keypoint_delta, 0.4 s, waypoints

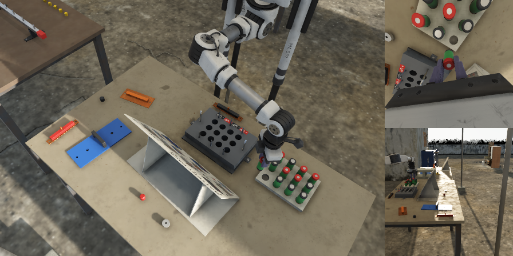R 286 929 531, -1 100 -1, 10 -1 -100, 25. Base. Camera 1839, 3 81 58, 100 -3 0

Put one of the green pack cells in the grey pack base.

R391487579502499478497500527 B500500500
